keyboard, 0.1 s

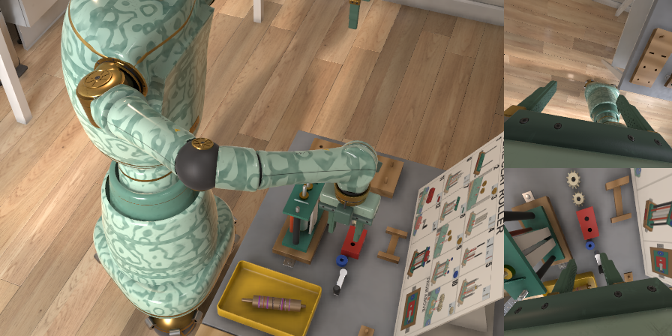R 175 1167 841, -1 100 -1, 91 1 -42, 44. L 247 1010 1390, 0 100 0, -37 0 -93, 110. Base. Camera 1280, -1 75 66, 100 2 0

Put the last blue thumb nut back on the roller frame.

R> f18 s1
